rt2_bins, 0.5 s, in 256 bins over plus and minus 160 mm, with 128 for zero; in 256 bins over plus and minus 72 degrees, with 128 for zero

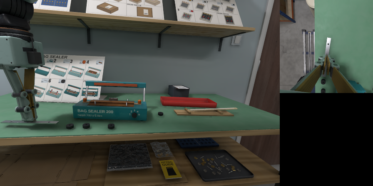R 855 -364 51, -2 0 -100, -13 -99 0, 3. Base. Camera 540 101 237, -14 -96 -23, -99 13 4

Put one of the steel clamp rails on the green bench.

0 130 128 115 128 128 128 255 128 128 128
